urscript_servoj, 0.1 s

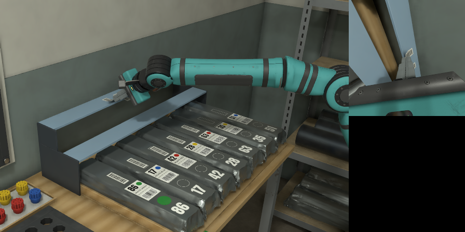R joints -11 25 69 -34 42 135, 1061 102 212, 75 -24 -62, 59 -19 79, 0. Camera 509 1312 782, 25 -87 -43, -95 -30 5
servoj([-0.1845, 0.4385, 1.2103, -0.5918, 0.7365, 2.3526])
rq_move(255)

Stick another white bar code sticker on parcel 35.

servoj([-0.1825, 0.4384, 1.1519, -0.5574, 0.7831, 2.3051])
